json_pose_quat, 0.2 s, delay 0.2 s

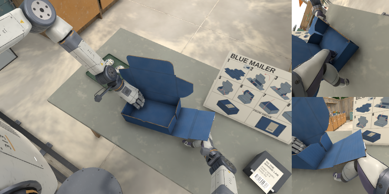R 573 -249 822, -13 73 -67, 96 26 9, 54, tips 15 12 124, 21 81 126, 4 82 125, -12 82 122, -27 84 109. L 530 68 809, 24 11 -96, -16 98 7, 75, tips 16 -2 124, 21 -91 126, 4 -92 125, -12 -92 121, -27 -92 108. Base. Camera 227 -311 1656, 38 35 -86, 67 -74 -1
{"right": {"position": [0.573, -0.249, 0.822], "rotation": [0.297, -0.541, -0.735, -0.280], "gripper": 0.054, "thumb": [0.015, 0.012, 0.124], "index": [0.021, 0.081, 0.126], "middle": [0.004, 0.082, 0.125], "ring": [-0.012, 0.082, 0.122], "little": [-0.027, 0.084, 0.109]}, "left": {"position": [0.530, 0.068, 0.809], "rotation": [0.125, -0.077, 0.988, 0.045], "gripper": 0.075, "thumb": [0.016, -0.002, 0.124], "index": [0.021, -0.091, 0.126], "middle": [0.004, -0.092, 0.125], "ring": [-0.012, -0.092, 0.121], "little": [-0.027, -0.092, 0.108]}, "base": [0.000, 0.000, 0.000]}

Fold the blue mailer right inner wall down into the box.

{"right": {"position": [0.574, -0.250, 0.821], "rotation": [0.297, -0.548, -0.731, -0.277], "index": [0.021, 0.081, 0.125], "middle": [0.004, 0.081, 0.125]}, "left": {"position": [0.529, 0.063, 0.806], "rotation": [0.074, -0.087, 0.992, 0.050], "gripper": 0.076, "thumb": [0.016, -0.001, 0.124], "index": [0.022, -0.094, 0.125], "middle": [0.004, -0.091, 0.125], "little": [-0.027, -0.094, 0.107]}}
